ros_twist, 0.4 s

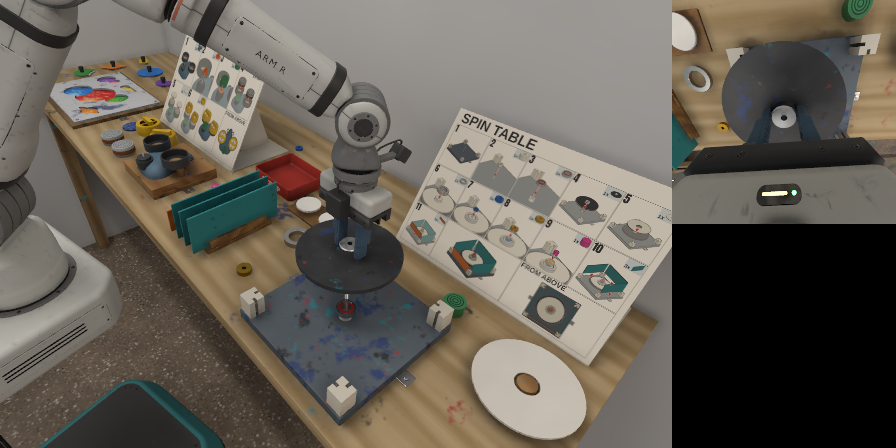R 397 -446 991, 0 1 -100, -22 -98 -1, 36. Base. Camera -61 -725 1443, 66 44 -61, 58 -81 4

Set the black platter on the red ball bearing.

twist: {linear: {x: -0.088, y: -0.054, z: -0.030}, angular: {x: 0.00, y: 0.00, z: 0.00}}
gripper: {position: 0.026}
cmd_vel: {linear: {x: 0.000, y: 0.000}, angular: {z: 0.000}}
